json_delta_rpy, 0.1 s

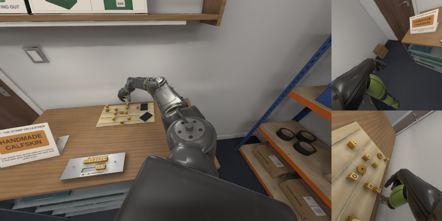R 583 -633 59, 10 -33 -94, 95 31 -1, 14, tips 15 26 124, 16 66 126, 6 44 74, -10 40 66, -21 39 59. L 350 351 384, 0 0 -100, -100 0 0, 96, tips 15 12 123, 21 -106 124, 4 -106 125, -13 -107 122, -28 -104 102. Base. Head -70 42. Camera 50 -79 595, 25 -69 -67, -94 -34 0

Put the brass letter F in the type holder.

{"right": {"position": {"x": -0.2, "y": 1.7, "z": -7.1}, "grip": 0.09, "thumb": {"thumb_x": 0.1, "thumb_y": 1.8, "thumb_z": 0.0}, "index": {"index_x": 0.0, "index_y": -3.2, "index_z": -0.9}}}
